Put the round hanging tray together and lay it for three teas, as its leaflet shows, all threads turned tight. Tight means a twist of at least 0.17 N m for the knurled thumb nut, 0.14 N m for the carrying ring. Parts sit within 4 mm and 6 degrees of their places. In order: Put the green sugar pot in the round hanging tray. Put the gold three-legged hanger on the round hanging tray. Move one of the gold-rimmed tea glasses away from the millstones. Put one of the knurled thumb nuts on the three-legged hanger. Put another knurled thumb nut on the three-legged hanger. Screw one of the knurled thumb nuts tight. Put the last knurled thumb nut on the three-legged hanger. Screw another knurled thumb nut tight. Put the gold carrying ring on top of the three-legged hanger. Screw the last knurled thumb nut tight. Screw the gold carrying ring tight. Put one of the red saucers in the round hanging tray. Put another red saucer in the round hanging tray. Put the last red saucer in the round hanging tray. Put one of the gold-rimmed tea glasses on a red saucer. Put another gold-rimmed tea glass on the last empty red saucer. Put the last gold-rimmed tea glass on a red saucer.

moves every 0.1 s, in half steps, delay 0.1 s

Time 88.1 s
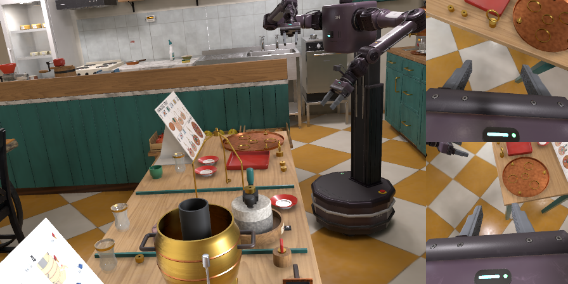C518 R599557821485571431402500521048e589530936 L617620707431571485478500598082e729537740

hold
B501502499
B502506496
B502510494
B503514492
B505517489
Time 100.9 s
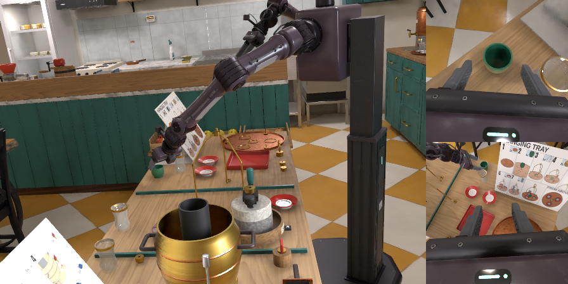C518 R523557716433571476466500594048e616529785 L428654652456570555578500562083e510555583

L484532529
L483532528
L484526523
L489518517
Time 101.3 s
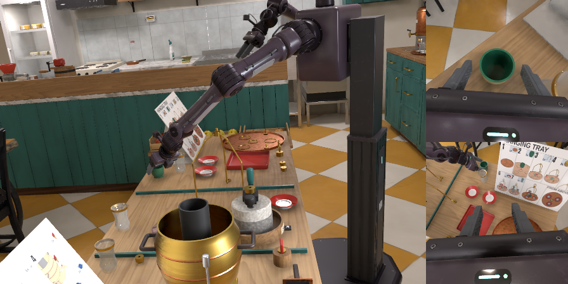C518 R523557716433571476466500594048e616529785 L423661658456571555578500562083e507561592

L496508510
hold
hold
L503496500500500500466
hold
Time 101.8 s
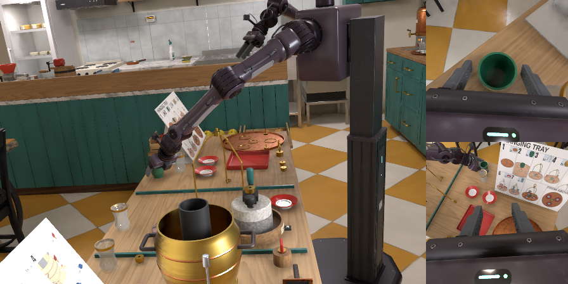C518 R523557716433571476466500594048e616529785 L422663660456571555578500562083e507564597

hold
hold
hold
hold
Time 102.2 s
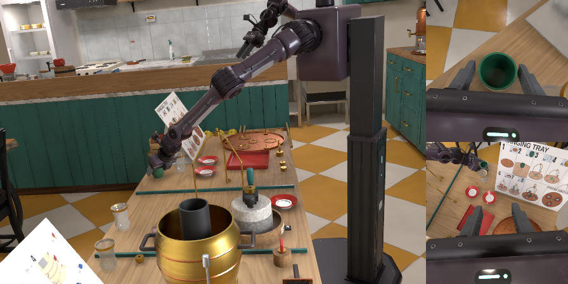C518 R523557716433571476466500594048e616529785 L422663660456571555578500562064e507564597

hold
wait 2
L503498500499500501491
hold
hold
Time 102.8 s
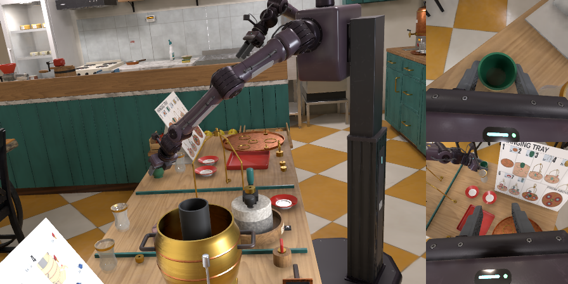C518 R523557716433571476466500594048e616529785 L422663660456571555578500562055e507564597

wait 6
L504498498
hold
hold
hold
L503486500500500500500
L504472501
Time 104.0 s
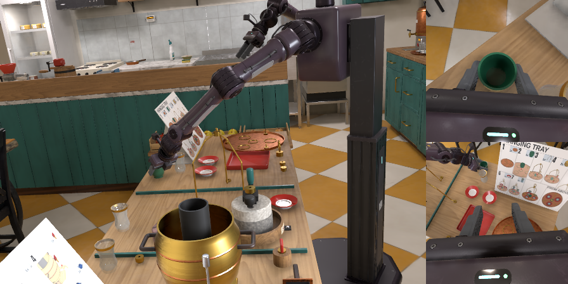C518 R523557716433571476466500594048e616529785 L422663659456571555578500562055e507564596

L507450504
L514434508
L523416513503498500500
L533404520
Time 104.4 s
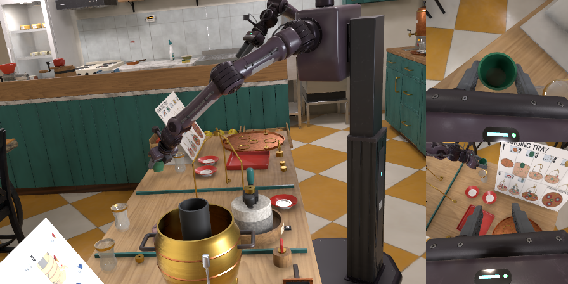C518 R523557716433571476466500594048e616529785 L423654660456571555578500563055e507558590

L546408527500500500500
L559420536500502500500
L575446548500504500500
L587470556500506500500
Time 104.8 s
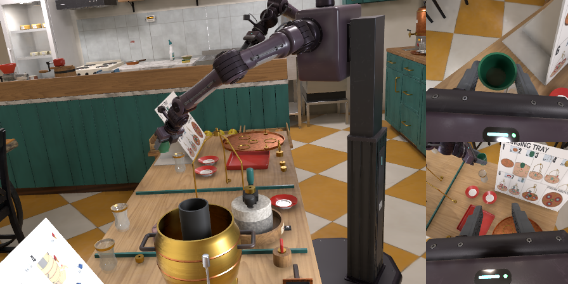C518 R523557716433571476466500594048e616529786 L433635666455571555578500563055e510548579

L593488561500508500500e497496503
L594500560500508500500
L594510560500508500500
L596516559500508500500
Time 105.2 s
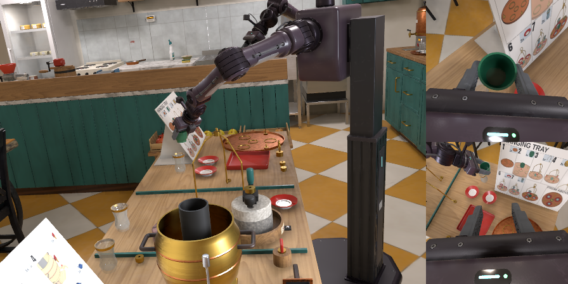C518 R523557716433571476466500594048e616529785 L452631678458571557581500559055e511546578

L594518560500510500500
L594522560500510500500
L592522560500508500500
L592522560500508500500e483528545
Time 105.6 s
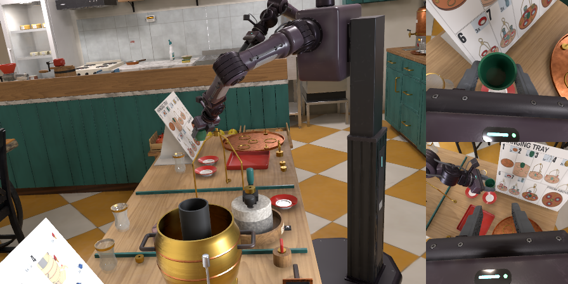C518 R523557716433571476466500594048e616529785 L473636691462571560584500554055e509551582

L590522562500508500500
L589520563501506501500
L590522564501506499500
L587520565500506500500
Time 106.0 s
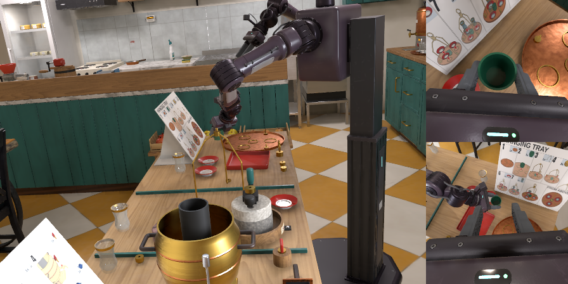C518 R523557716433571476466500594048e616529785 L492641705465571562587500549055e506558592

L586520566500506500500
L586520566500506500500
L585518567500506500500
L583518569500506500500e510538583
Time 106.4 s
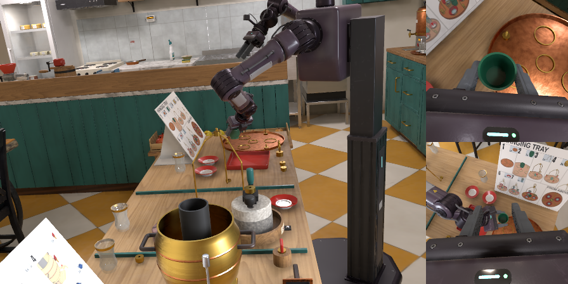C518 R523557716433571476466500594048e616529785 L511646720469571563589500545055e506568607

L579518571501506501500
L575516569
L564512557500502500500
L548508542500502500500
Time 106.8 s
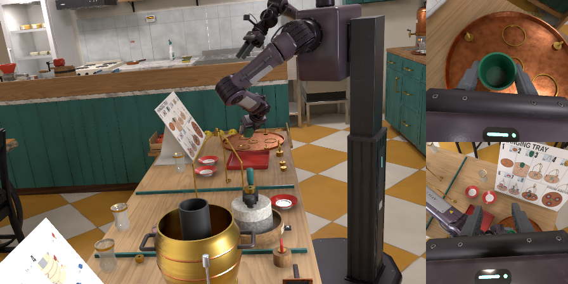C518 R523557717433571476466500594048e616529785 L528650736471571564591500541055e510577625

L525504520
L509500502
hold
hold
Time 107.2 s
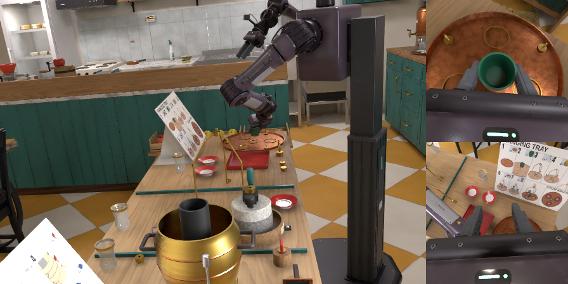C518 R523557717433570476466500594048e616529785 L535652742471571564591500541055e512579631

hold
hold
L499498499
hold
L498498496
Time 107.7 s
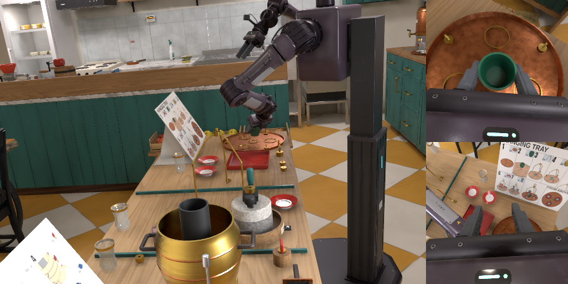C518 R523557717433571476466500594048e616529785 L535652742471571565591500541055e512579631

hold
hold
hold
L498510511
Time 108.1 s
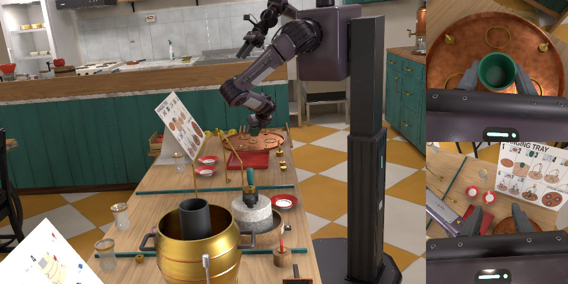C518 R523557717433571476466500594048e616529785 L534652742471571565591500541055e512579631

L491522524
L490526523
L494524516
L497522506
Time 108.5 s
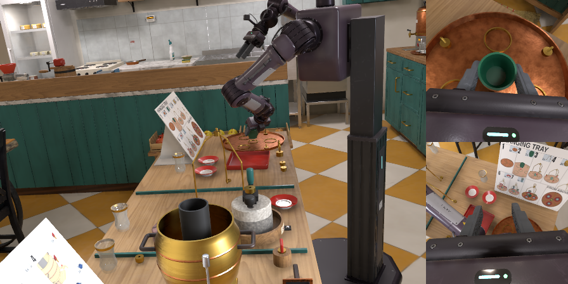C518 R523557717433571476466500594048e616529785 L532657746471571564591500541055e514581635

L500518500
L503518497
L503516497500500500519
L500508497
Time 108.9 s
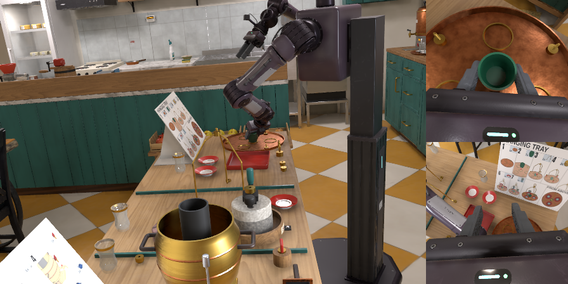C518 R523557717433571476466500594048e616529785 L532661747471571564591500541055e516582637

hold
L500500497
hold
hold
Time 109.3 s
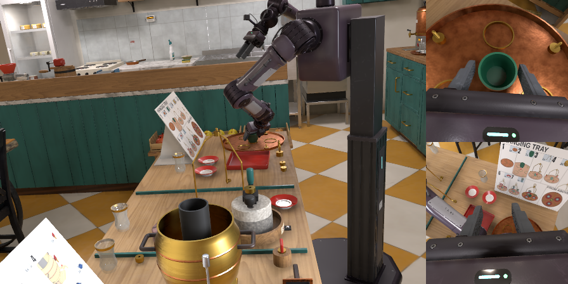C518 R523557717433571476466500594048e616529785 L532662747471571564591500541074e516582637

L501498499
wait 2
L504490490
L509478478
L513466468
L514460461
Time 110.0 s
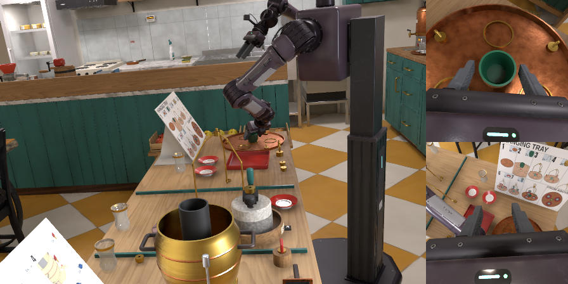C518 R523557717433570476466500594048e616529785 L533660745471571564591500541074e515582635

L507464457
L494472454
L471478440
L450480424500498500506
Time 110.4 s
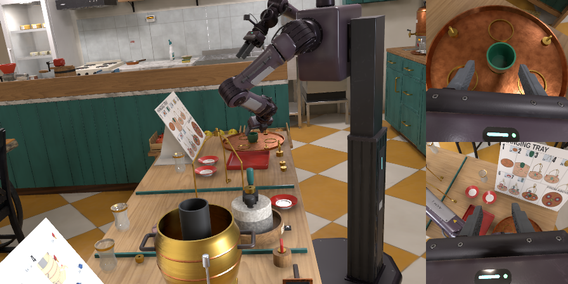C518 R523557717433570476466500594048e616529785 L534652736471571565591500541074e511578627

L439484416500496500500
L434486415500496500500
L433488413500492500500
L433488413500486500500
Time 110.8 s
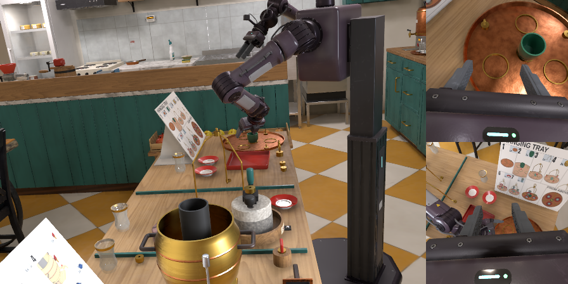C518 R523557716433571476466500594048e616529785 L521649718470571564590500543080e506569609

L432488415500480500500
L432488415500474500500
L432488415501468501500
L432488415501466501500
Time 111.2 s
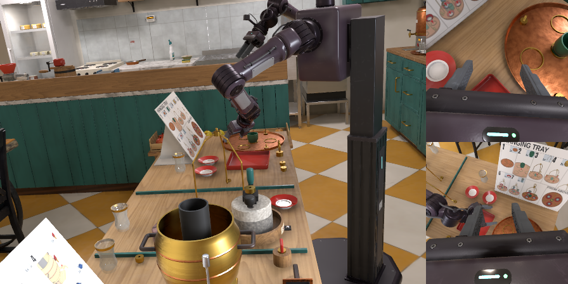C518 R523557716433571476466500594048e616529785 L506646699461571559583500556080e508561591

L435488420500464500500
L439488425500462500500
L443490429499462501500e509480476
L448492433499462501500e506482481
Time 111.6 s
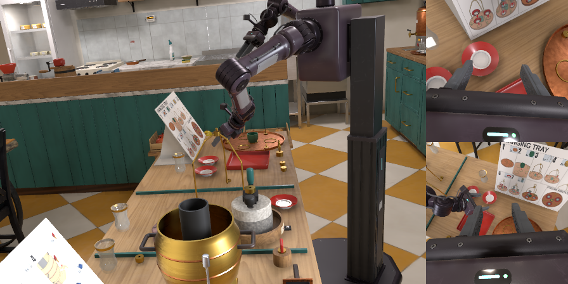C518 R523557716433571476466500594048e616529785 L491644681447571546565499576080e511556580

L451490433500462500500e508484483
L449490431500462500500
L448490430499464501500
L448490424499464501500
